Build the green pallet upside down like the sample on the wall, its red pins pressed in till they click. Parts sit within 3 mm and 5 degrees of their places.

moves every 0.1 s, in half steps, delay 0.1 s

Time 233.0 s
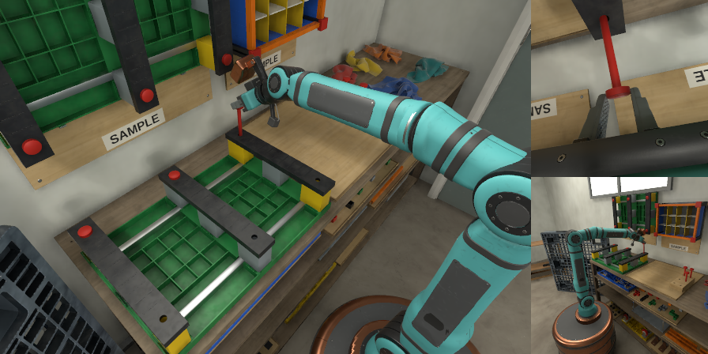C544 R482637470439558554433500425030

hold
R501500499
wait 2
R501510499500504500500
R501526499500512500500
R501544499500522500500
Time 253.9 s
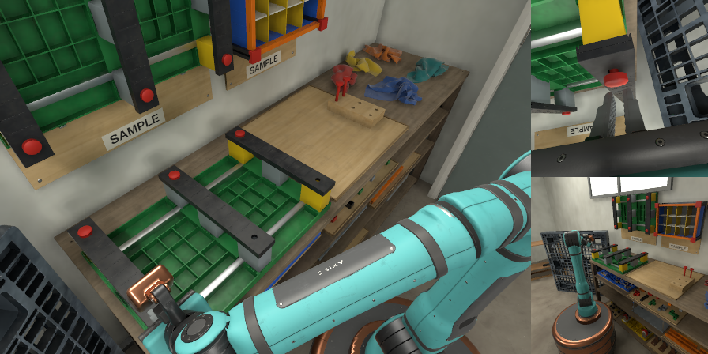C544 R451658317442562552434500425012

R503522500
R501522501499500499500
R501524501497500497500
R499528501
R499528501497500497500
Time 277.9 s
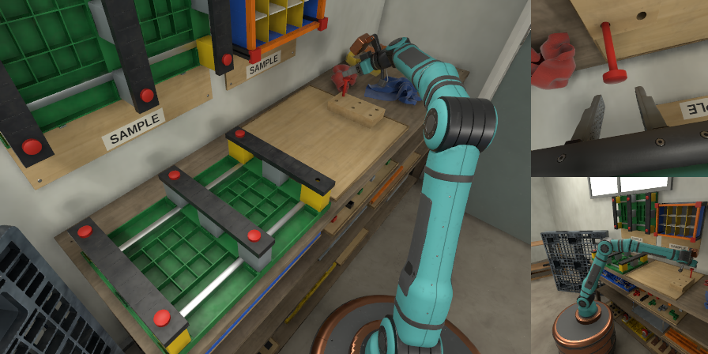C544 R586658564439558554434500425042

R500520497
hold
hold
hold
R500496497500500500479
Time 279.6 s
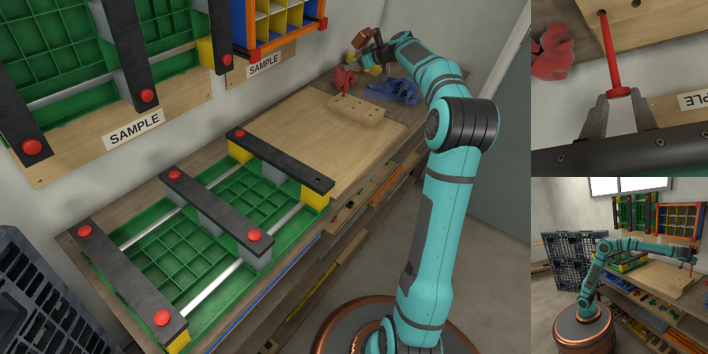C544 R586650563439558554433500426030

R471452405
R461462373
R457466356
R454472348
R453474346
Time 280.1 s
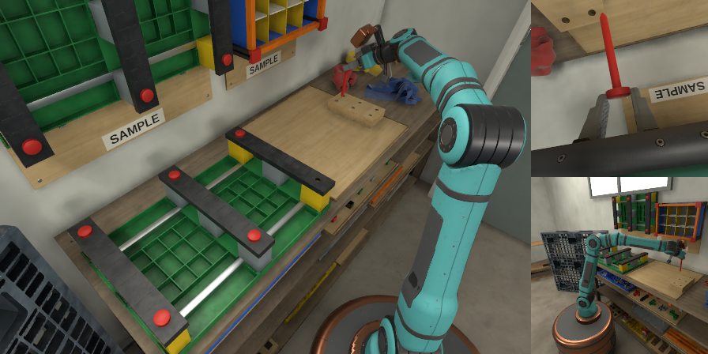C544 R579641540439557555433500426030

R454478345
R452478346
R454478345
R454478345
R454478345
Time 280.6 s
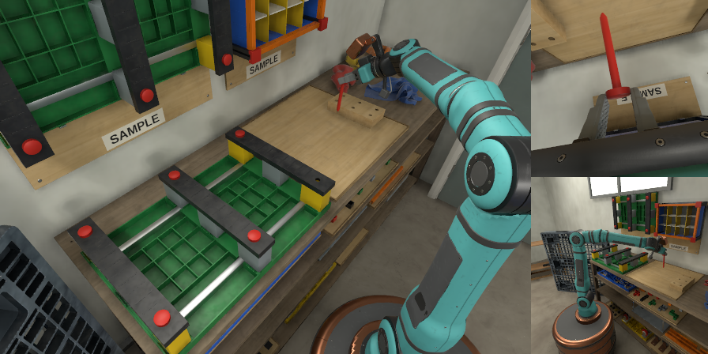C544 R569637507439558555433500426030

R452480346
R452480346
R452480346
R454480345
R454482345
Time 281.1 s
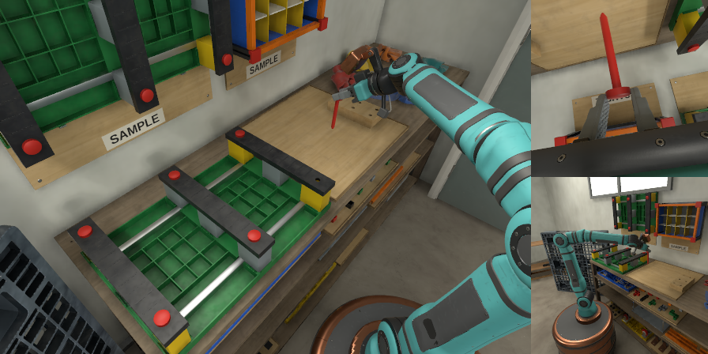C544 R559633474439558555433500426030

R454484345
R454486345
R454490345
R454496348
R457504361
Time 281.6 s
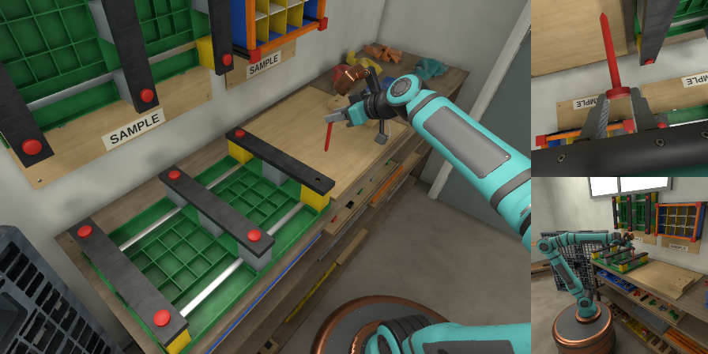C544 R548630440440558555433500426030

R463508376
R472510407
R481510434500498500500
R489506464
hold
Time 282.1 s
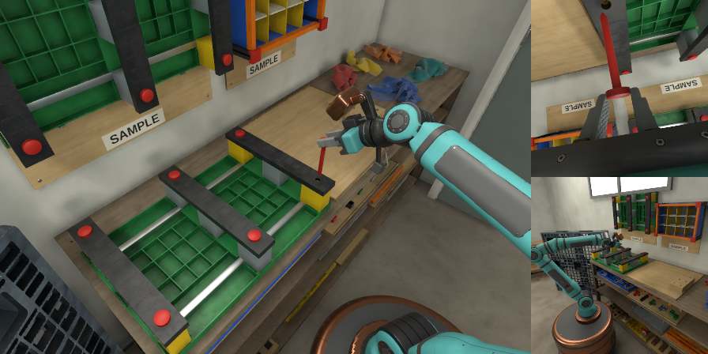C544 R541632418439558555433500426030

hold
hold
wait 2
R501500501
R501500504
hold
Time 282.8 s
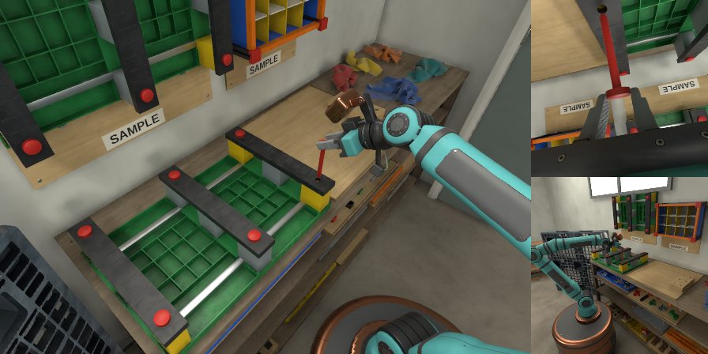C544 R541633417439558554434500425030

hold
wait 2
R501500499
R500502497
R500506497
R500510497
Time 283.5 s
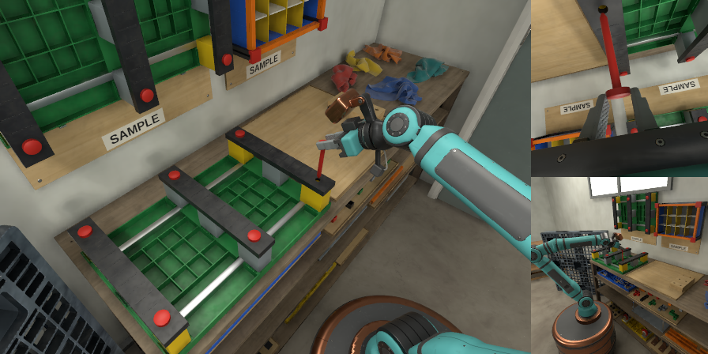C544 R541633417439558554434500425030

R500512500
R500514500
R500514500
R501514499
R501512499
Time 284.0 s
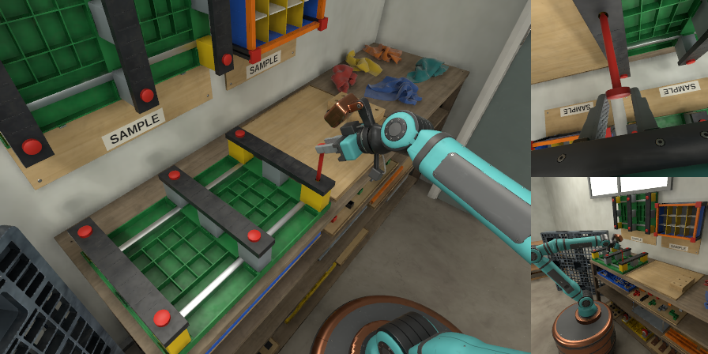C544 R541636417439558554434500425030

R503512500
R501512501
R501510501
R500506500
hold
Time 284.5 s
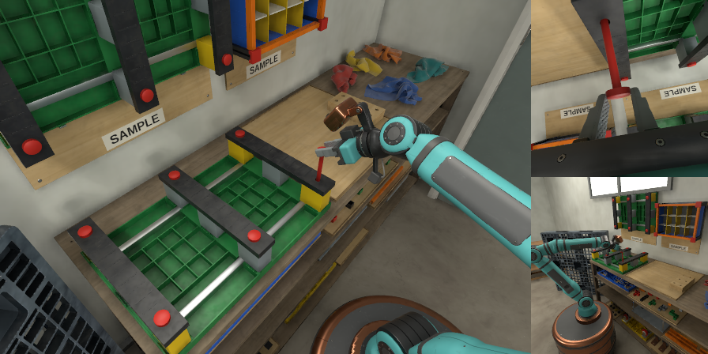C544 R541639417439558554434500425030

hold
hold
R500512500
R500528500
R500550500
R503562500
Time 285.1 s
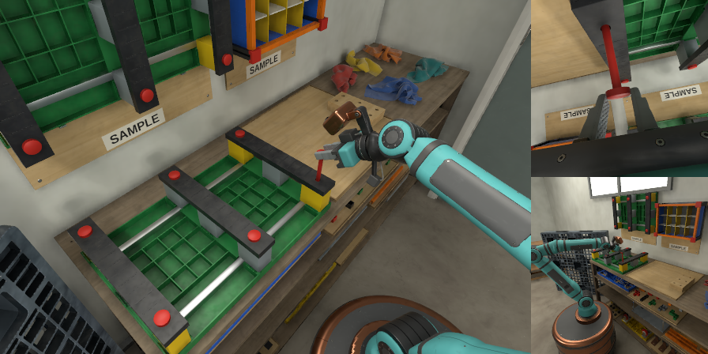C544 R541642417439558554434500425030

R503570500
R503570500
R500564500
R500556500
R500542500
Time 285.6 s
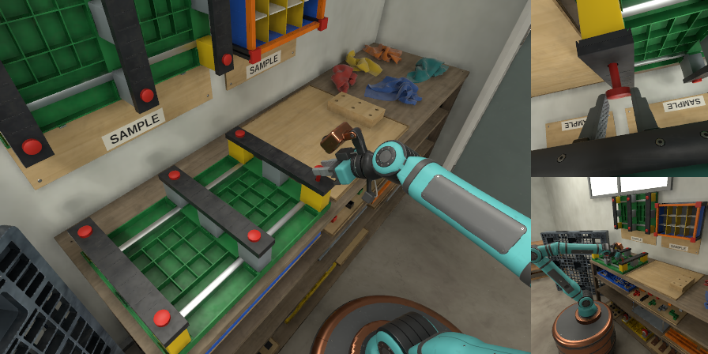C544 R541657417439558554434500425030

R501534499
R501522499
R501520499500500500510
R500516500
hold
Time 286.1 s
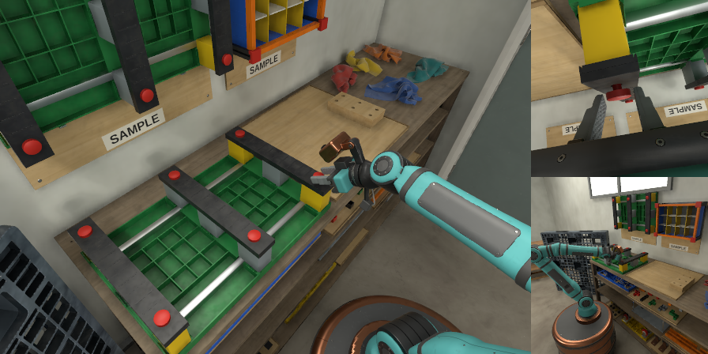C544 R541663417439557555433501425040

hold
R500494500
R500480503497500497500
R500466503495500494500
R501462504495500494500
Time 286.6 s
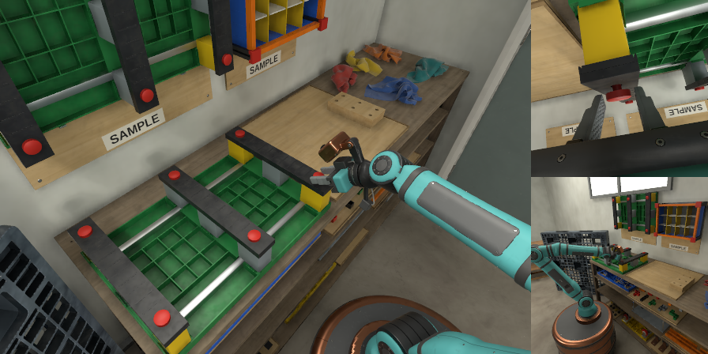C544 R541662417440558554434501425040

R501470501495500494500
R501482501
hold
hold
R500498500500500500473
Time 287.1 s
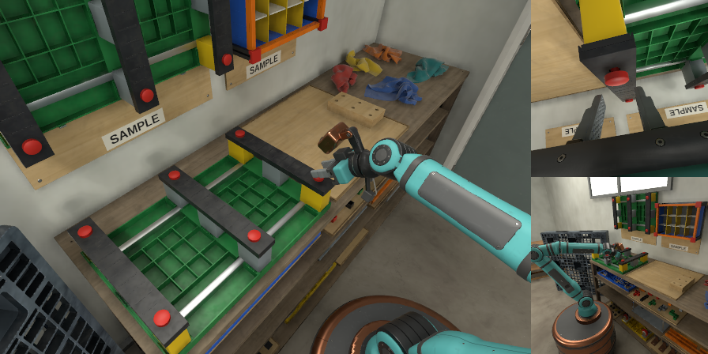C544 R541657418441562552434500425040

hold
hold
hold
R500500500
R500508500
R500516500
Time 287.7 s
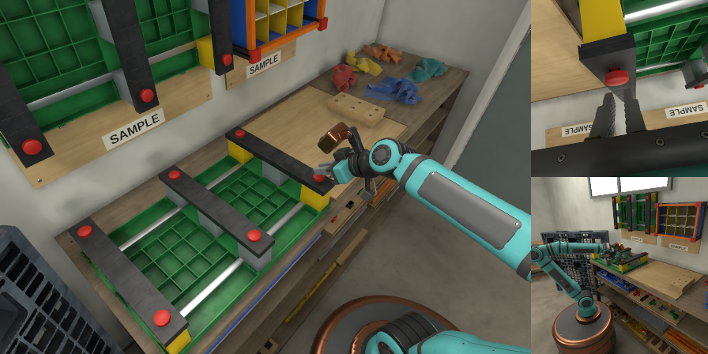C544 R541657418441562552434501425013

R501522499
R501524499
R500524500499500499500
R499528501496500498500
R497532503495500497500
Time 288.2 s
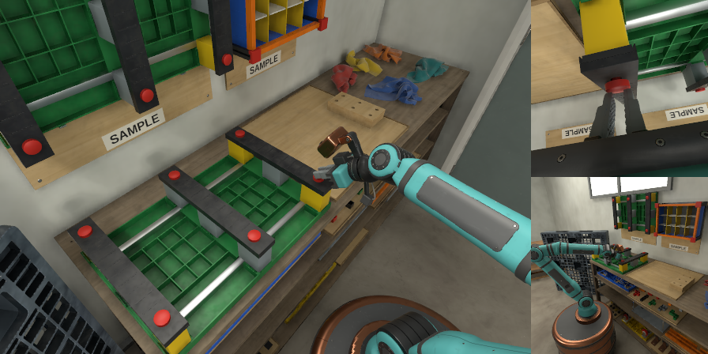C544 R541661417441562553434501425013

R496536504
R497534505496500496500
R498530504
R497530503495500494500
R496530504
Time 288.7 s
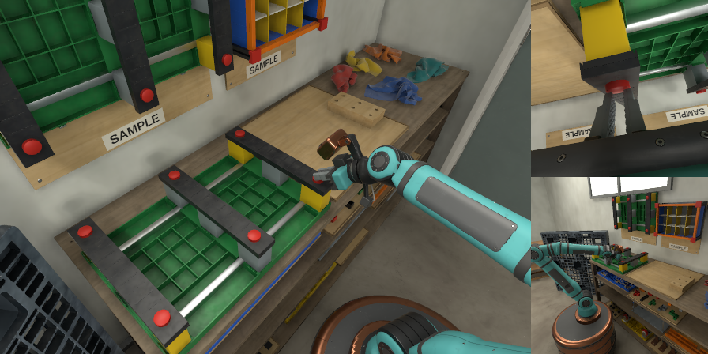C544 R541662417441562553433500425013

hold
hold
R499496501497500497500
R500462494500500500540
R497424481500500500540
R494396460500500500540
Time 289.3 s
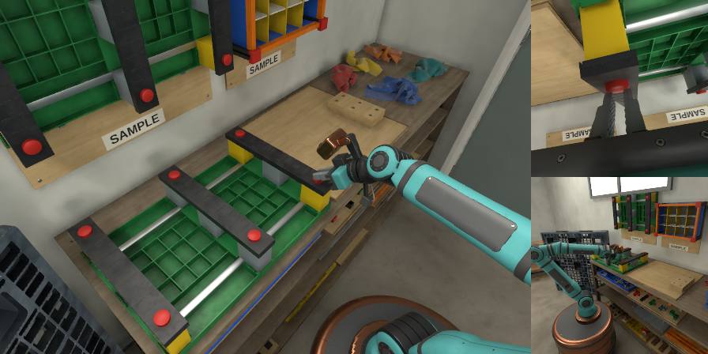C544 R541661417442562552433500425017

R487396431500500500540
R481406407500500500533
R480424400
R479442405
R480456413
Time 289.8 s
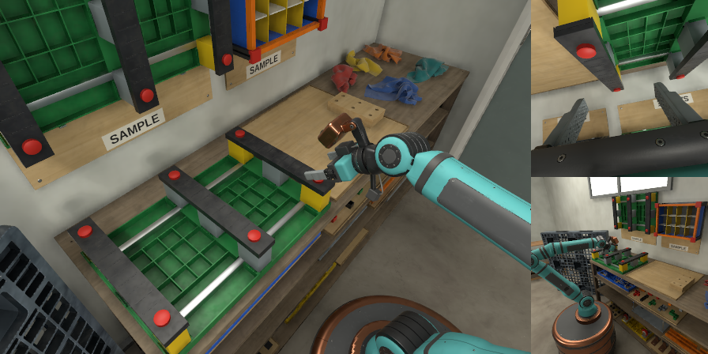C544 R537641403442562553433501426090

R479464417
R480468421
R481472425
R482476430
R483478434
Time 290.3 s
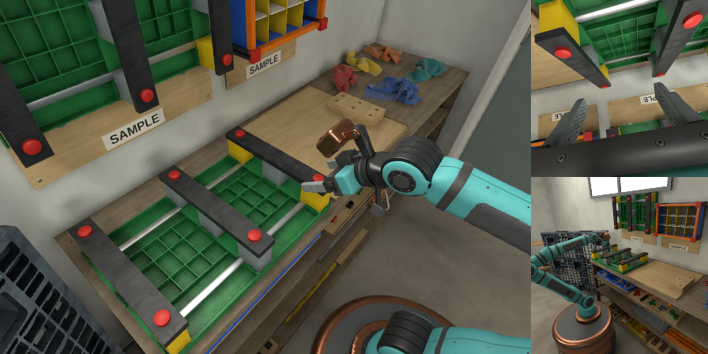C544 R533633385442562553433501426090

R486480443
R489484458
hold
hold
hold
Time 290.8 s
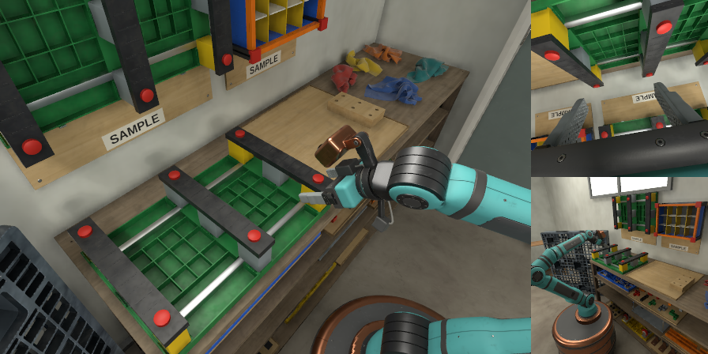C544 R531629374442562553433501426090

hold
hold
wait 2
R496502498
hold
hold
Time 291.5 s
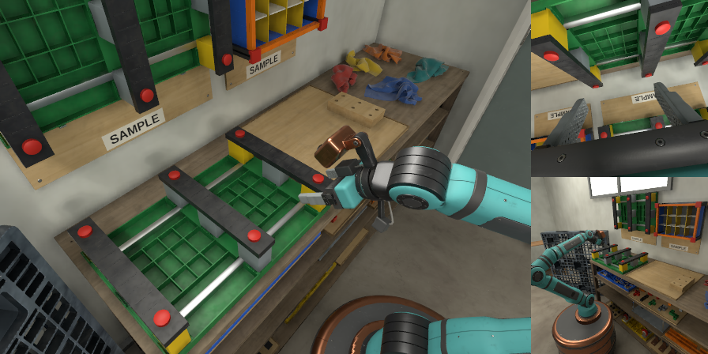C544 R531629374442562553433500426090

hold
hold
hold
hold
hold
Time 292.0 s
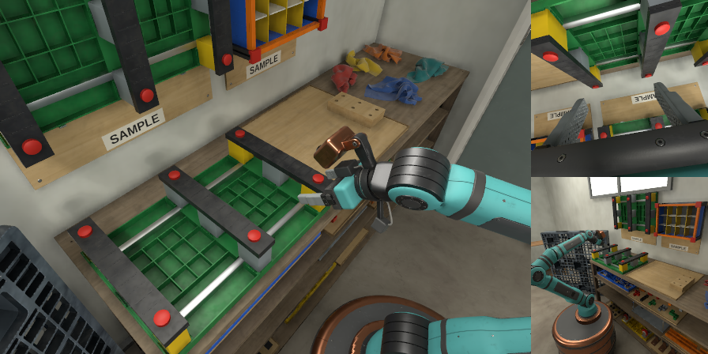C544 R531629374442562553433500425090

hold
hold
hold
hold
hold
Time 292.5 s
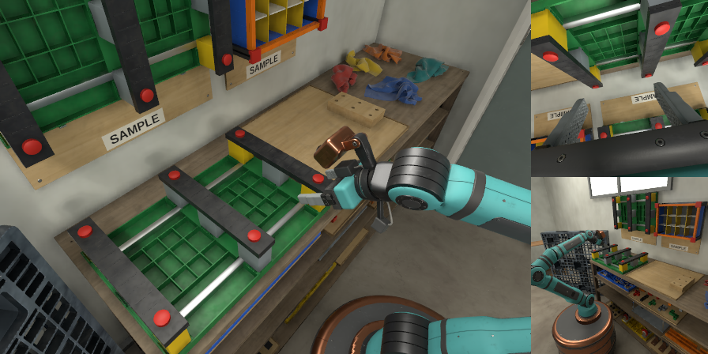C544 R531629374442562553433500425090

done
